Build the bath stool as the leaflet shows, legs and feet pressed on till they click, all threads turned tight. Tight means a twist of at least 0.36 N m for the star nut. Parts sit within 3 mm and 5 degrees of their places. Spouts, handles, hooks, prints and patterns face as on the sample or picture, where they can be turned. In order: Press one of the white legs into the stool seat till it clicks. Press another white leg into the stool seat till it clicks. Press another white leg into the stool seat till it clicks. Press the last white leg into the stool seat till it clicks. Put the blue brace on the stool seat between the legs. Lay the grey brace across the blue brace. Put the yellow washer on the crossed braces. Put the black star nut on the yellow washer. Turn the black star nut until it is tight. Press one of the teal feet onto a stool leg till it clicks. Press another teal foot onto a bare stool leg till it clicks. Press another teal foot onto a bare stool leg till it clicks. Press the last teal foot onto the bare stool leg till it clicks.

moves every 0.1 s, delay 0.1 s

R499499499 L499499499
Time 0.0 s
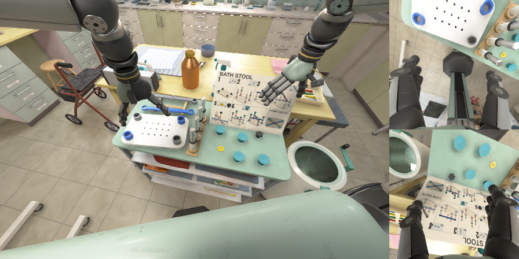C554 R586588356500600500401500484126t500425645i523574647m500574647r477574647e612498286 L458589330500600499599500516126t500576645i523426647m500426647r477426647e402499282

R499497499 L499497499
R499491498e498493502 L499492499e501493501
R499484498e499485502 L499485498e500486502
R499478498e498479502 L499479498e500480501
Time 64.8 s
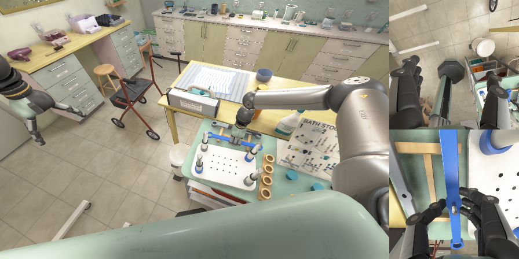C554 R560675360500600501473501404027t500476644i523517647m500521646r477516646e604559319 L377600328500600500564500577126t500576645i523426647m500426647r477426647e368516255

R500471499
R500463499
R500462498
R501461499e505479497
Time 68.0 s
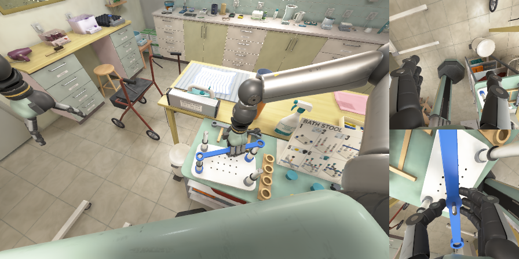C554 R543641326503600495523494403027t500476644i523516647m500521646r477516646e605536317 L377601328500600500564500577126t500576645i523426647m500426647r477426647e368516255

R500520499
R501518499
R501515499e495506504
R501517499
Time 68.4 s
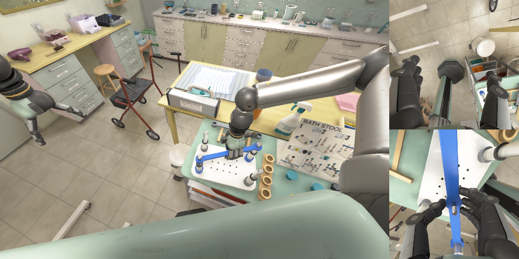C554 R543649326503600495523494403027t500476644i523516647m500521646r477516646e603541319 L377601328500600500564500577126t500576645i523426647m500426647r477426647e368516255

R501520499
R500518499
R501513499e497515502
R501509499e501515500
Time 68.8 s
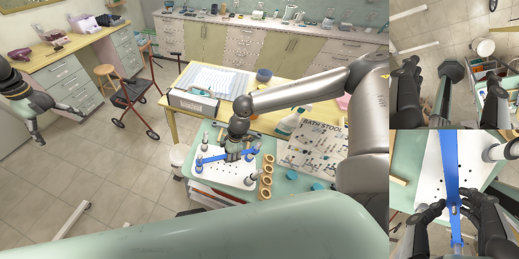C554 R543657326503600495524494403027t500476644i523516647m500521646r477516646e602546320 L377601328500600500564500577126t500576645i523426647m500426647r477426647e368516255

R501506499e500510500
Re500505500
hold
hold
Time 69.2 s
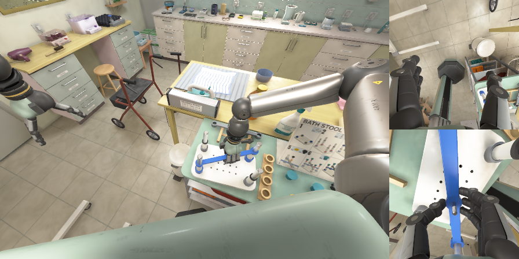C554 R543660326503600495524495403027t500476644i523516647m500521646r477516646e603549320 L377601328500600500564500577126t500576645i523426647m500426647r477426647e368516255

hold
Rt500515496i500490497m500492498r500491497
R501500498t500499500i500499500m500499500r500499500
Ri500501500m500501500r500501500
R501500499
Rt500500499i500501500m500501500r500501500
R501497499i500501500m500501500r500501500
R501485499t500496500i500505500m500505500r500505500
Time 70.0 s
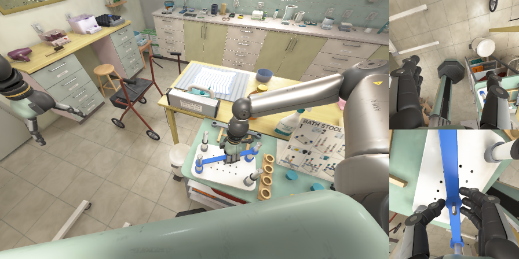C554 R543660326503600495523494403031t500474644i523518647m500523646r477518647e603549320 L377601328500600500564500577126t500576645i523426647m500426647r477426647e368516255

R501471500t500491501i500512500m500508500r500513500
R503466504500501500500t500490501i500512500m500508500
R505469510500503500500t500494501m500505500r500509500
R510478520501506499500t500498500
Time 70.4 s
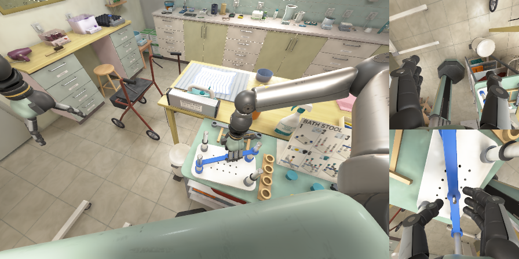C554 R544648328503600495522494403046t500466645i523529647m500530647r477529647e606542317 L377601328500600500564500577126t500576645i523426647m500426647r477426647e368516255

R515488530501508499500t500501500r500502500
R519497539501511500500
R521505544501512500500e501501500
R522512545502512500500e497504503
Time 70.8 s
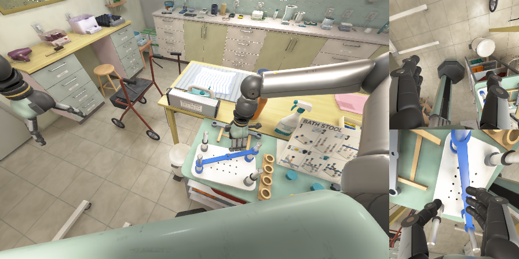C554 R549644340503600496511496401048t500466645i523531647m500532647r477531647e608541316 L377601328500600500564500577126t500576645i523426647m500426647r477426647e368516255

R521515545502512500500e493508506
R522519545502513500500e490511508
R521521545502513500500
R521523545502512500500
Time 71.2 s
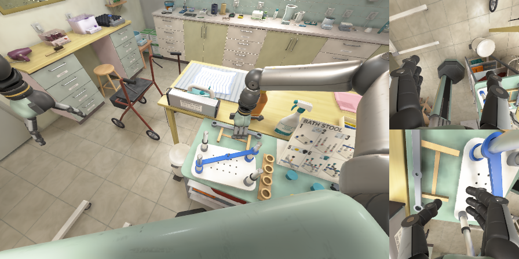C554 R558650360502600497492497400048t500466645i523531647m500532647r477531647e605543318 L377600328500600500564500577126t500576645i523426647m500426647r477426647e368516255

R521524544503512501500
R520524540503511501500
R517523534502510500500
R511521523502507500500
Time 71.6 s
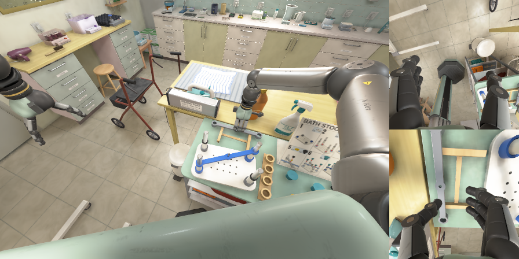C554 R568661381500600499472499404048t500466645i523531647m500532647r477531647e595553324 L377600328500600500564500577126t500576645i523426647m500426647r477426647e368516255

R507519513502504500500
R504511505501502500500
hold
hold
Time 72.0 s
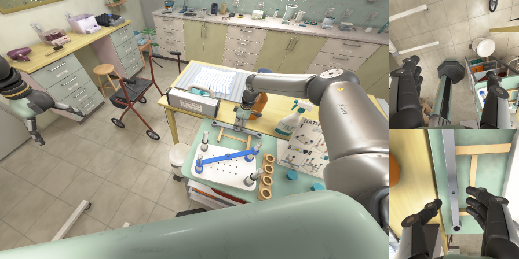C554 R570668387500600500467500406048t500466645i523531647m500532647r477531647e592558325 L377600328500600500564500577126t500576645i523426647m500426647r477426647e368516255

hold
R500505499
R500511499
R500517499
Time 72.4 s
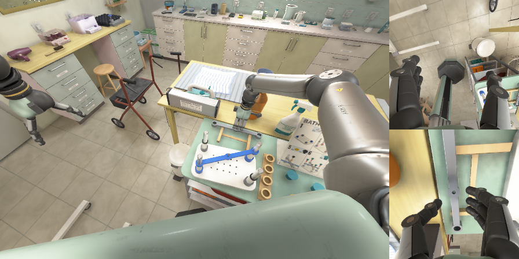C554 R570669387500600501467501406048t500466645i523531647m500532647r477531647e591558325 L377600328500600500564500577126t500576645i523426647m500426647r477426647e368516255

R500519499t500502500i500497500m500498500r500498500
R500519498t500505500i500494500m500495500r500495500
R501515499t500505500
R500511499501499500500t500505500i500494500m500495500r500495500
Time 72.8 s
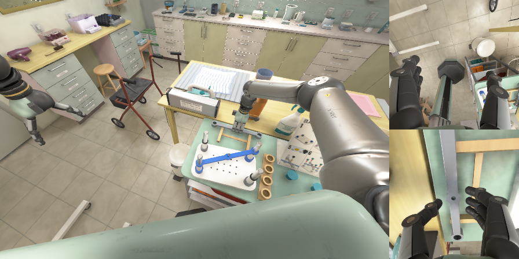C554 R570678387500600500467500406043t500468645i523528647m500529647r477529647e588565326 L377600328500600500564500577126t500576645i523426647m500426647r477426647e368516255

R500508498t500505500i500494500m500495500r500495500
R501503499t500505500i500494500m500495500r500495500
Rt500505500i500494500m500495500r500495500
Rt500505500i500494500m500495500r500495500
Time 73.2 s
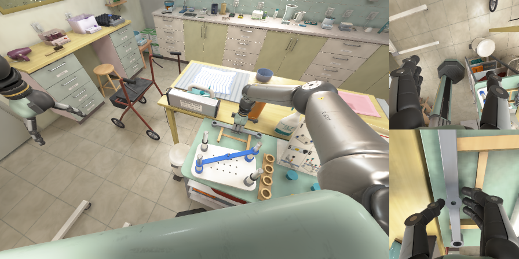C554 R570681387500600501468501405032t500474645i523521647m500524647r477523647e587567326 L377600328500600500564500577126t500576645i523426647m500426647r477426647e368516255

Rt500501500i500494500m500499500r500495500
Ri500494500r500495500
Rt500500499i500499499m500500499r500495500
Rr500495500
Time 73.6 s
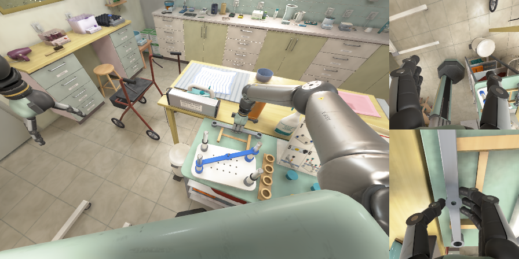C554 R570681387500600501468501405031t500474645i523517648m500523647r477518647e587567326 L377600328500600500564500577126t500576645i523426647m500426647r477426647e368516255

Rt500507498i500495498m500497499r500498499
R500494499t500519494i500488497m500491498r500493497
R500488499t500530488i500483494m500485496r500487495
R501483499t500532485i500482493m500484495r500484493
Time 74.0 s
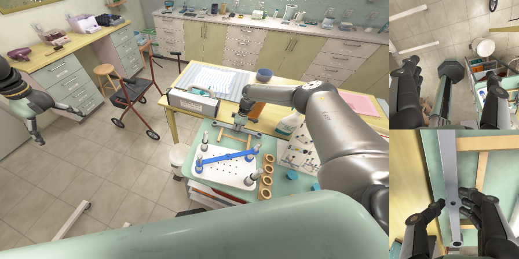C554 R570680387500600501468501405029t500475645i523516647m500522646r477517647e587566326 L377600328500600500564500577126t500576645i523426647m500426647r477426647e368516255

R501481498i500482493m500484495r500483493
R500487498t500530486m500483494
Rr500482493
hold
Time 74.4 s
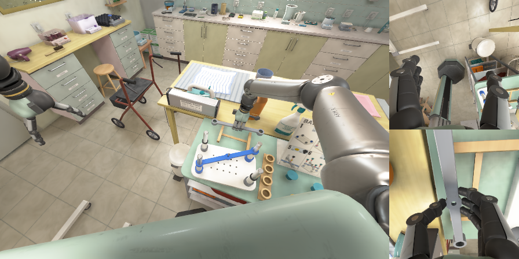C554 R570674387500600501468501405027t500477644i523515647m500521646r477517647e590562325 L377600328500600500564500577126t500576645i523426647m500426647r477426647e368516255

hold
R501484499
R500469498e505480500
R498460495500501500500e508474498
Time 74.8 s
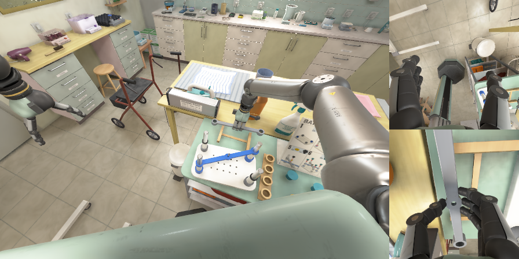C554 R570672387500600501468501405027t500477644i523515647m500521646r477517647e591560325 L377600328500600500564500577126t500576645i523426647m500426647r477426647e368516255

R496458489500502500500
R493457482499504500500
R490456476499505500500
R487456470499506500500
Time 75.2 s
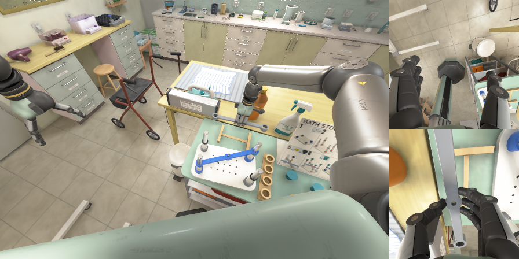C554 R568655383500600501465501406027t500477644i523515647m500521646r477517647e598550322 L377601328500600500564500577126t500576645i523426647m500426647r477426647e368516255

R485458466499507501500
R484460464499507501500
R484464464499507500500e511478489
R484471464499507500500e506476491
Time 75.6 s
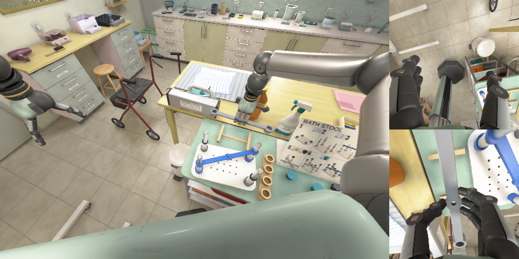C554 R561635367499600501455500411027t500476644i523515647m500521646r477517647e609538315 L377601328500600500564500577126t500576645i523426647m500426647r477426647e368516255

R484477464499508501500e504479492
R484485464498508501500e502484494
R484490464498507501500e501490496
R485496464499507500500
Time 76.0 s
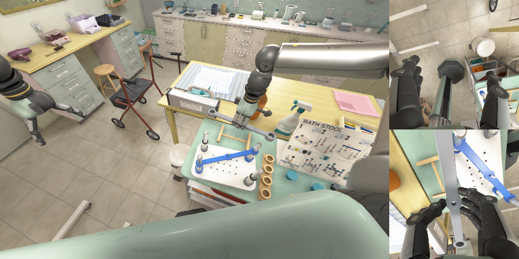C554 R554627352499600500445499417027t500477644i523515647m500521646r477517647e612531311 L377601328500600500564500577126t500576645i523426647m500426647r477426647e368516255

R485500463499507500500
R485503464499507501500
R485505465499507501500
R487506469499507501500
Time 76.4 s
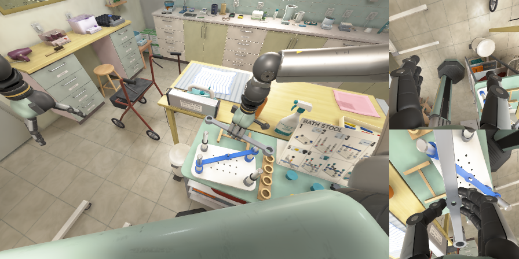C554 R547627336498600499436498423027t500476644i523515647m500521646r477517647e613533311 L377601328500600500564500577126t500576645i523426647m500426647r477426647e368516255

R489506473499506500500
R492507480499504500500
R495506488e496501504
R498504494e498499502
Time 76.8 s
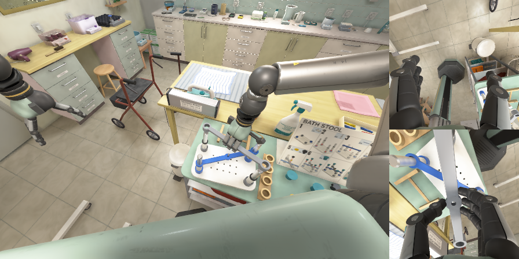C554 R543631326498600498430497428027t500477644i523515647m500521646r477517647e611534312 L377601328500600500564500577126t500576645i523426647m500426647r477426647e368516255

hold
hold
hold
hold
R501502499500501501500
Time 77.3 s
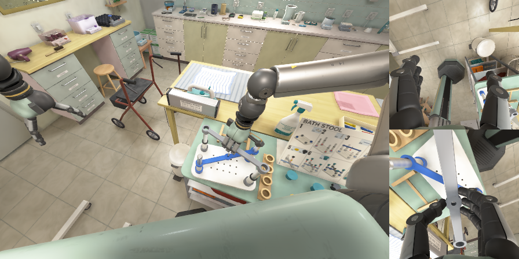C554 R543631326498600498430497428027t500477644i523515647m500521646r477517647e611534312 L377601328500600500564500577126t500576645i523426647m500426647r477426647e368516255

R502505499
R503506499
R502506499t500529487i500483493m500482493r500481492
R500507499
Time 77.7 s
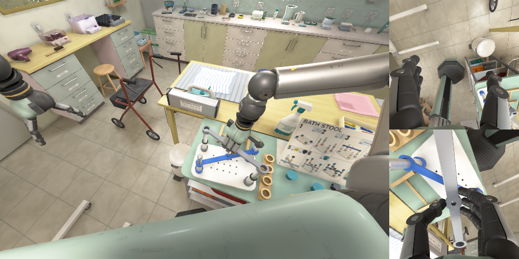C554 R543634326497600498430496429027t500476644i523515647m500521646r477517647e612535312 L377601328500600500564500577126t500576645i523426647m500426647r477426647e368516255

R500508499
R500509499
R501512499
R501517499
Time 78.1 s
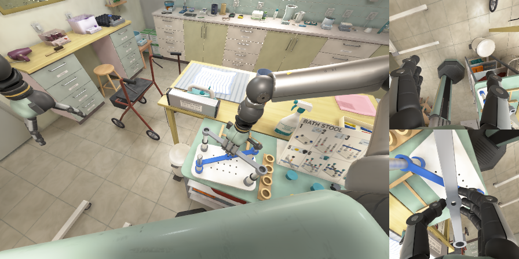C554 R543637326497600498430496429027t500476644i523515647m500521646r477517647e611537313 L377601328500600500564500577126t500576645i523426647m500426647r477426647e368516255

R501520499
R501518499
R500514499
R500512499
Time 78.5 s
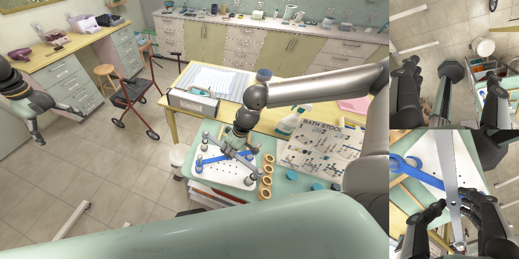C554 R543646326497600498430496429027t500476644i523515647m500521646r477517647e610543315 L377601328500600500564500577126t500576645i523426647m500426647r477426647e368516255

R501512498e494503504
R501514498e495504504
R500514499e495507504
R501514499e496511503
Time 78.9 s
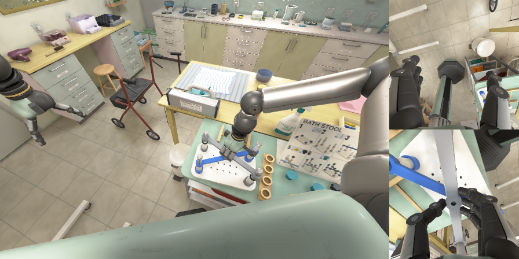C554 R543651326497600498430496429027t500476644i523515647m500521646r477517647e608544316 L377601328500600500564500577126t500576645i523426647m500426647r477426647e368516255

R501512499e496507503
R501507499e497504502
Rt500530486i500482492m500484494r500483493e498503501
hold
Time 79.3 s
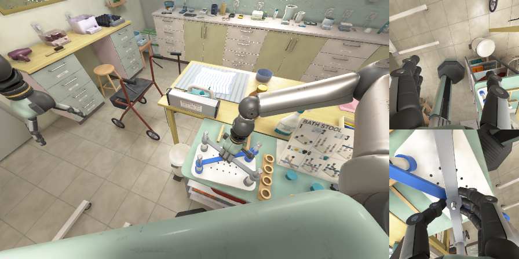C554 R543656326497600498430497429027t500477644i523515647m500521646r477517647e607547317 L377601328500600500564500577126t500576645i523426647m500426647r477426647e368516255

hold
R500502499t500523491i500486495m500487496r500487495
R500501499t500508498i500495499m500495499r500495499
Rt500499500i500501500m500499500r500499500
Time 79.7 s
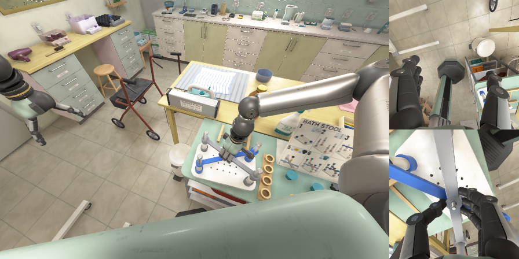C554 R543656326498600498430497429027t500477644i523515647m500521646r477518647e607547317 L377601328500600500564500577126t500576645i523426647m500426647r477426647e368516256

Rm500501500r500501500
Rt500499500i500500499
R501499499t500499500i500500499m500501499r500501499
R501491499t500497500i500502499m500502499r500502499
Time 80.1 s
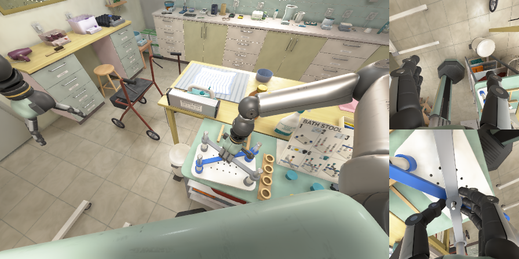C554 R543656326497600498430497429031t500475644i523517647m500524647r477520647e608547317 L377601328500600500564500577126t500576645i523426647m500426647r477426647e368516256

R501480500t500492501i500509500m500507500r500508500
R500469499t500489501i500515500m500509500r500512500
R501463498t500492501m500506501
R501461498t500497500i500508500m500503500r500506500
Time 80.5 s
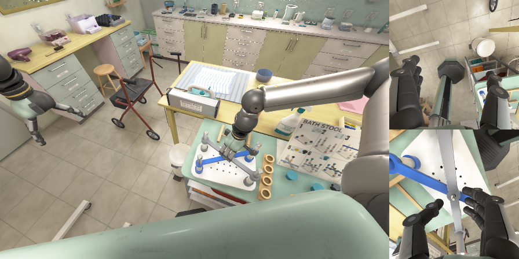C554 R543644326497600498430496429047t500466645i523529647m500531646r477529647e610541314 L377601328500600500564500577126t500576645i523426647m500426647r477426647e368516255

R501465499i500503500e502480494
R500473500t500501500
R500482499
R501491499
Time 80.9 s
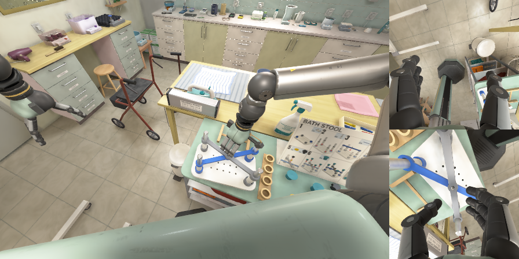C554 R543633326497600498430496429048t500466645i523532647m500531646r477531647e612535312 L377601328500600500564500577126t500576645i523426647m500426647r477426647e368516255

R501497499
hold
hold
B500500499
B500500492
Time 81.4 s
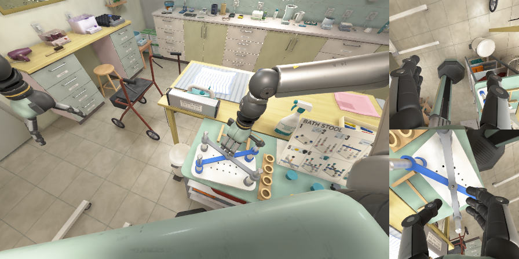C554 R543631326497600498430496429047t500467645i523532647m500532646r477531647e612534312 L377601328500600500564500577126t500576645i523426647m500426647r477426647e368516255

B500500478
B500500463
B500500450
B499500439
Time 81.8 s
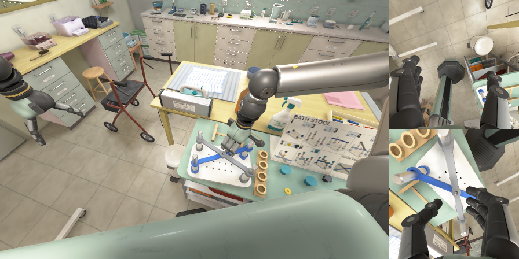C554 R543631326497600498430497429047t500467645i523532647m500532646r477531647e610534314 L377601328500600500564500577126t500576645i523426647m500426647r477426647e368516253

B499500433
B499500430
B500500431
B500500435
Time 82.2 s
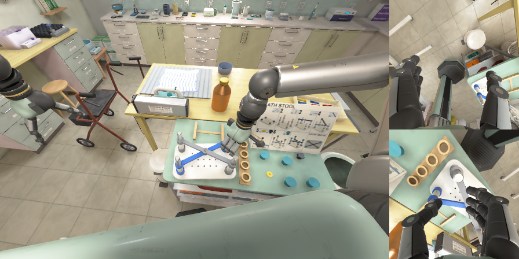C554 R543632326497600498430496429047t500467645i523532647m500532646r477531647e609534314 L377601328500600500564500577126t500576645i523426647m500426647r477426647e367516252

B500500444
B499500455
B499500469
B500500486
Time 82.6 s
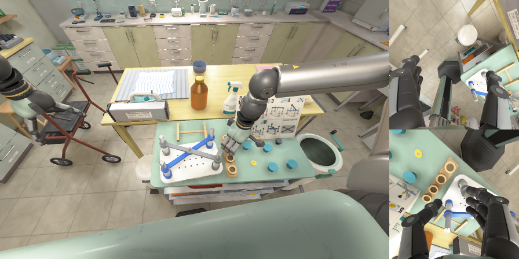C554 R543632326497600498430496429047t500467645i523532647m500532646r477531647e611534311 L377601328500600500564501577126t500576645i523426647m500426647r477426647e368516255

hold
hold
hold
hold
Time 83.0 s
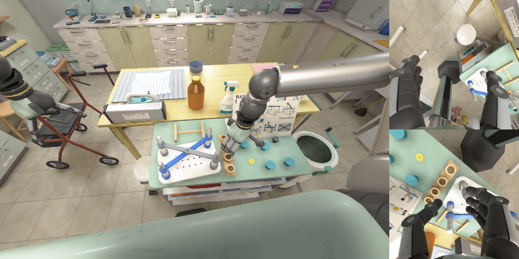C554 R543631326497600498430496429047t500467645i523532647m500532646r477531647e612534312 L377601328500600500564500577126t500576645i523426647m500426647r477426647e368516256

hold
hold
Rt500497501i500506501m500504501r500506501
Rt500485504i500523502m500515503r500524503
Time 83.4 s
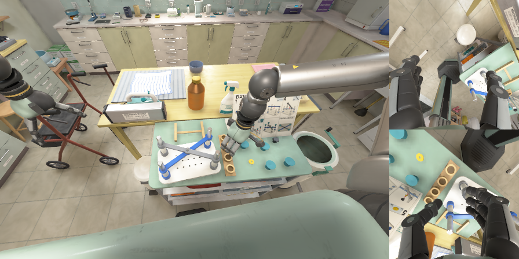C554 R543631326497600498430496429048t500466645i523533647m500532647r477532647e612534312 L377601328500600500564500577126t500576645i523426647m500426647r477426647e368516255

Rt500472504i500546497m500530503r500547497
Rt500462499i500556487m500536499r500556487
Rt500471497m500528497r500547481
Ri500523488
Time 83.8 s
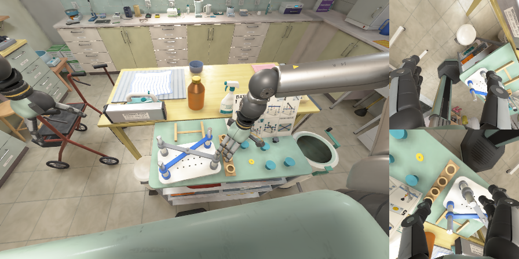C554 R543631326497600498430496429108t500438649i523582643m500564649r477582643e612534312 L377601328500600500564500577126t500576645i523426647m500426647r477426647e368516255

Rt500491497i500512491r500514490
Rt500495498i500509493
Rt500498499i500507494m500500499
R505500500500499500500t500502499m500496500
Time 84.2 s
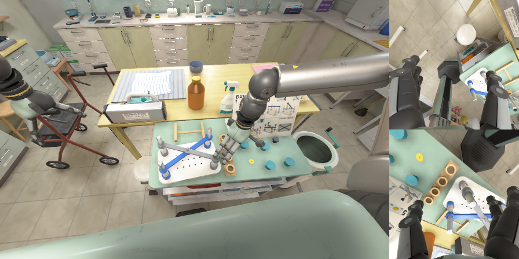C554 R543631326497600498430496429126t500426645i523599631m500573647r477602630e612534312 L377601328500600500564500577126t500576645i523426647m500426647r477426647e368516255

R511501501500498500500t500507500m500493500
R520503502501497500500t500509500m500490500
R529507503501495500500t500511500i500501500m500490500
R535513503501494499500t500509500m500489500
